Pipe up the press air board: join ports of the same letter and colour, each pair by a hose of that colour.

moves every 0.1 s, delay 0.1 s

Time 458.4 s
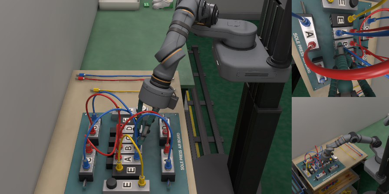C536 R496695458469592476430461440017e539609528

R502522504
R502520504
R502521504504500496500
hold
R502522504
hold
R502521504
R501513503502500497500
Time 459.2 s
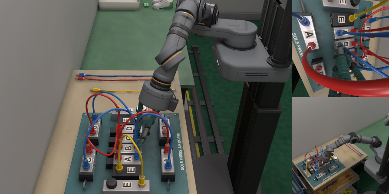C536 R496696458469592476430461440017e538610527

R501504501500500499500
R501499500500500500500
R500496500499500500500
R500495499
hold
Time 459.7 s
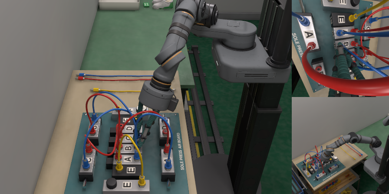C536 R496696458469592476430461440017e539609528

hold
hold
hold
hold
hold
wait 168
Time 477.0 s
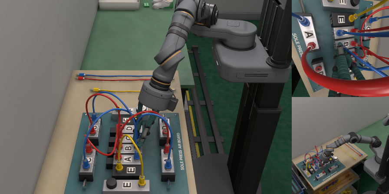C536 R496696458469592476430461440017e539609528

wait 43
R501496500499499501514
hold
R501496499499500501500
R501501501
hold
hold
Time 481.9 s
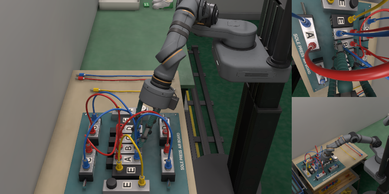C536 R496695458468591475431460440031e539608528

R502498503
R507490506
R512484512501502498500
R517481523503504496500
R519483534506506493500
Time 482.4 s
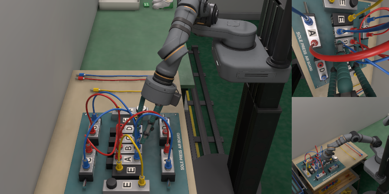C536 R498691461469592476429461441031e541605531

R518491542508507490500
R516499547509507488500
R514503549509507488500e495492519
R514503549508508487500
R515503549508508487500
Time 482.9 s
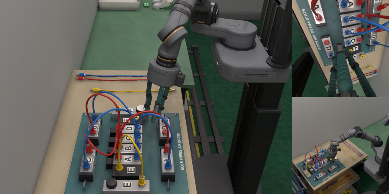C536 R508687483483598490418481447031e542596541

R514503549508507486500
R513503549508507486500
R513503549507508486500
R514503549507508486500
R514503549507507486497
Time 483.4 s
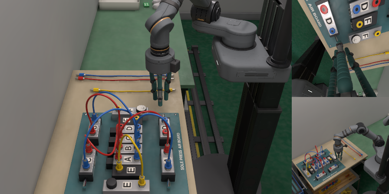C536 R515688509507600504409508458031e538591552

R513503549506507486500
R513503549506508485500
R512504550505508485500
R509505550505508484500e483508523
R506506550505509483500
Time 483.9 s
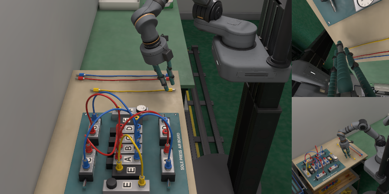C536 R523690535534594510410535473028e533590564

R502508551504510482500
R498510550504511481500
R494512550503512481500
R490513548502512480500
R491514543501512482500
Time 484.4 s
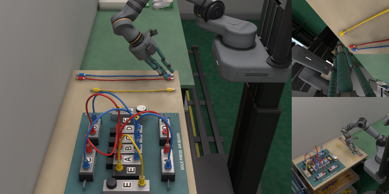C536 R523695565568573504427568495028e511604581

R495517530501510488500
R500516516501506494500
R502509505501503498500
hold
R500500500
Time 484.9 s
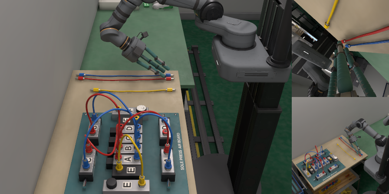C536 R522702577579561494440580505028e503614589

hold
R501501500500499500500
R505505498
R508509497500498500500
R508511498500498501500
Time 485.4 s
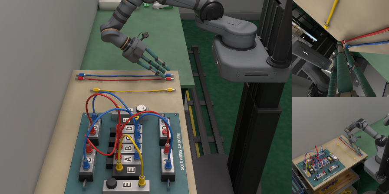C536 R523703576579561495439579504028e504615588

R507512498
R505511498500499500500
R502509499500499500472
R500505499
R499504500
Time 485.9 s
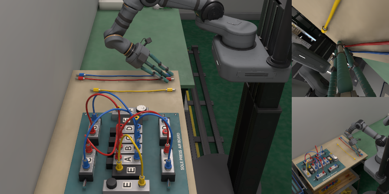C536 R526708575579561497439579503027e503617586

R500503501
R501502501
R502502501
hold
R501500501
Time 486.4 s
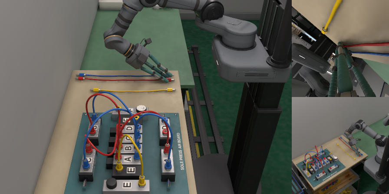C536 R526708575579561497439579503019e503617586

R499496501e503499502
R499489498e505495501
R499483496
R500479495
R500480496
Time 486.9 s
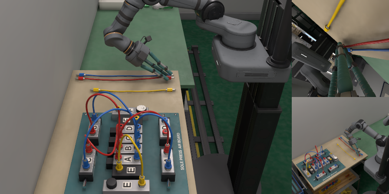C536 R526704574579562497438579503019e505614586

R500489498
hold
R500500500
hold
hold
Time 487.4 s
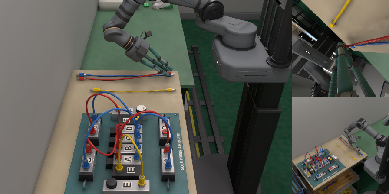C536 R526699573579561497439579503019e506611586

hold
hold
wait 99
R497496491499502505500
R493491481498505511500
R490487470498507518500
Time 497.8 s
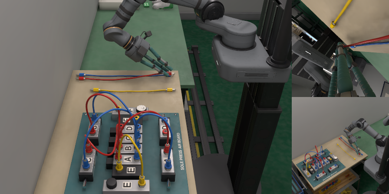C536 R525698572577563495437577503019e508609586

R487483461498509523500
R485482456498511525500
R485482455498512525500
R484482456499512525500
R484482456500512525500
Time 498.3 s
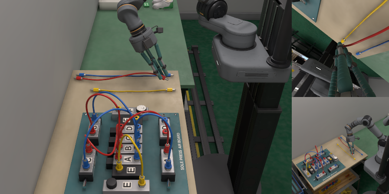C536 R518690551543589484412546515019e528590585

R485483454502512525500e539482491
R486485453503512525500e536490486
R489487451504510524500e528495478
R494489449505507523500e520498468
R499493447506503522500
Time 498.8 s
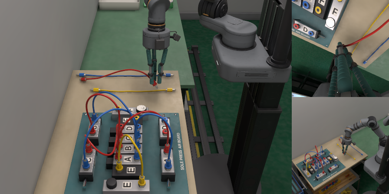C536 R510681527495599484406501535019e547581577

R504498446508499520500
R510501448509495518500
R514504450509491517500
R517507451509488516500
R518508452509487515500
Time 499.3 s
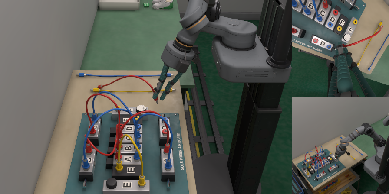C536 R513680498462592496411464528019e555587552

R517509454508487515500
R516511459507488514500
R511515472505492511500
R505517486504496507500
R501512496502498503500
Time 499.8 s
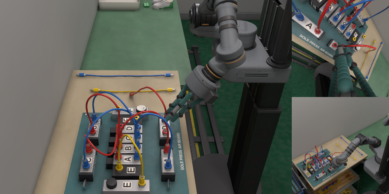C536 R522686475440580499420440502019e564599528

hold
hold
hold
hold
hold
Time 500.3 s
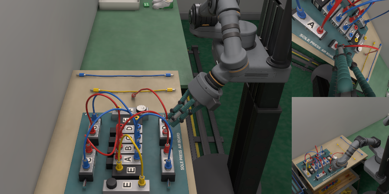C536 R522689474438579499421438500019e565601526

hold
hold
R499503501500500501500
R499507501500500502500
R499509500
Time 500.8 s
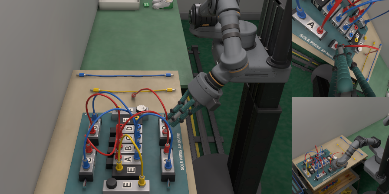C536 R522690475438578499422438500019e565602525

R500508500
R500508500e500506501
R500509501501500499500e499507500
R500513502502500498500
R500517503502501497500
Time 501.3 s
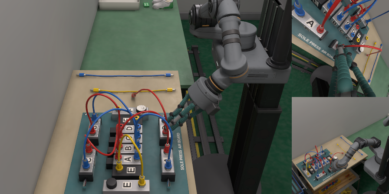C536 R522693475437577499423437500019e566605525

R500516503502501497500
R500517504502501496500
R500517504
R500516504
R500515504503501496500
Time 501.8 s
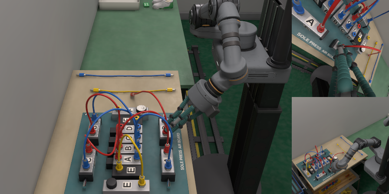C536 R522695475437578500422437500019e565607524

hold
hold
R500514504
R500509503501500497500
R500503501500500499500
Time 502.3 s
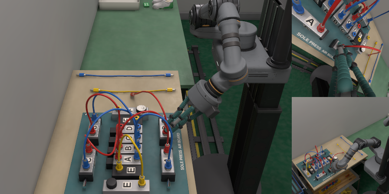C536 R522695475437578500422437500019e565607523

R500500500499500500500
R501497500
R501496500
hold
hold
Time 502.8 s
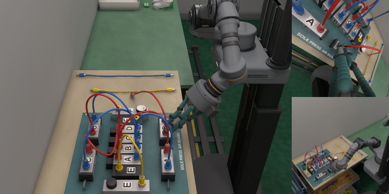C536 R522695475437578500422437500019e566606524

hold
hold
hold
hold
hold
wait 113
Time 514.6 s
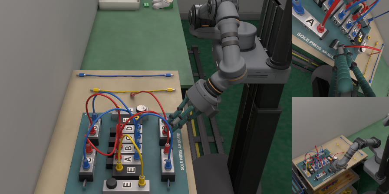C536 R522695475438578500422438500018e565606524

hold
hold
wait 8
R501497500500499502513
hold
R501497500
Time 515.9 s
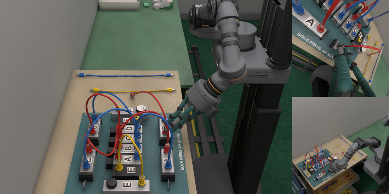C536 R522695474437578499422437500023e566606524

hold
R502500501500500499500
R509495502500497495500
R517487502501494490500
R526479502501492484500
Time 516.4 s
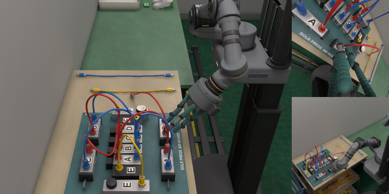C536 R523693474439579498421439498032e566604526

R530475504502489481500
R527473510504485481500
R520473517505482482500
R506475528505479485500
R493477538504477489500
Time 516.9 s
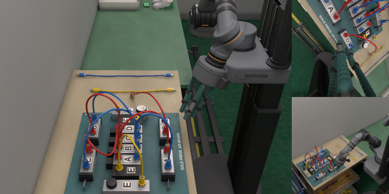C536 R538679480471595490410469471032e560585544

R487478543505475491500
R485479544506475492500
R484483541507475492500
R482487539508475493500
R479493537509476493500
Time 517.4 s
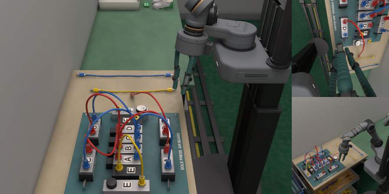C536 R531668502491599490429487430032e553576564

R476500535510476493500
R473507532511476494500
R470514529512476495500
R468520527513477496500
R466524525514477497500
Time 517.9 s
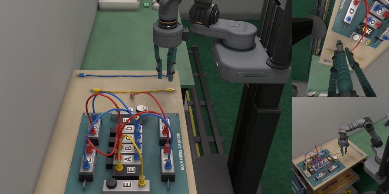C536 R517671520504600508467508406032e542580560

R466526523514477498500
R466527522514477500500
R466527523514477501500
R466527523514477502500
R467528522514477504500e490520484
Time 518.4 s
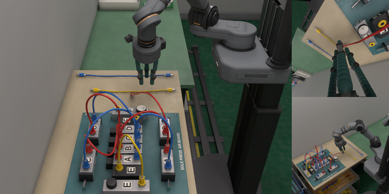C536 R500684531500595531505531405032e533588550

R470527520512478504500e492521488
R480524514509484504500
R489520509506491504500
R496511503
R499503500501499501500
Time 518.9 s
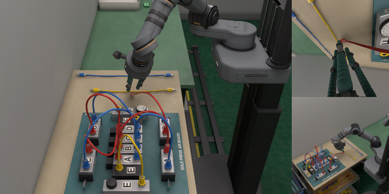C536 R487697541483587547531550419032e528598543

hold
hold
R501506501501502500500
R502512502502504501500
R501514502
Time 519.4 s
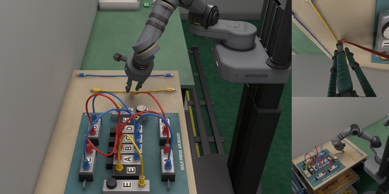C536 R487699541482586549531552420032e528599542

R500514502501502501500
R500512503
R500510503500501500468
R500506502
R500503501
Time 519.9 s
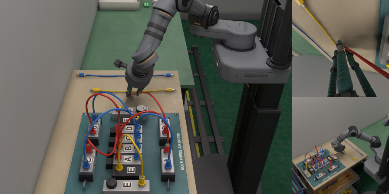C536 R488706543483584551527554420031e526604540

hold
R500500501
R499501501
R499500501
R500498500
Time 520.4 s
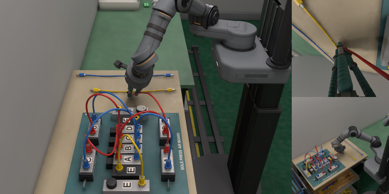C536 R488707543483584551527554420019e526604540

R500494498
R501489497
R500484496
R499480495
R499479496
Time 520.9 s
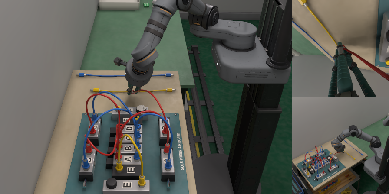C536 R488702542483585551527553420018e527601540

R500487497
R501496499500500500500
R500500500
hold
hold
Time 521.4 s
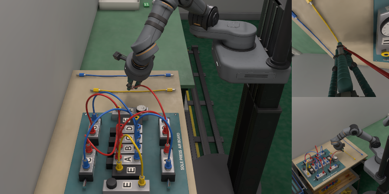C536 R487696541483585551527553420018e528598541

hold
hold
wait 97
R501499499
R503494492498503499500
R507489483496507498500
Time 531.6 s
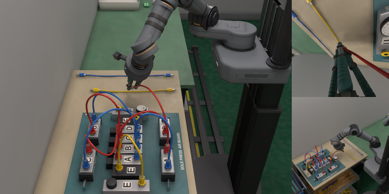C536 R488695539485585550526552419018e528598541

R511482474493512498500
R515477466491515498500
R516475461489516498500
R513477459487517499500
R507481458484517499500e499497503
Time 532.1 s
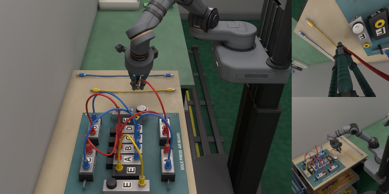C536 R495684521499593536503536407018e529593538

R501486456481516500500e498499508
R492493458478514501500
R486499459476512503500
R479505461475510504500
R475508462474509506500
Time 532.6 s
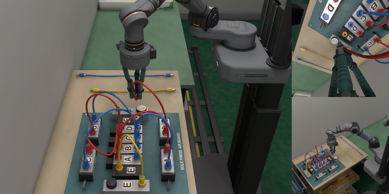C536 R490681498500600497479497402018e527594544

R474511463474508507500
R477514467476508507500
R484517478483507505500
R491518490490504503500
R496512497496502502500
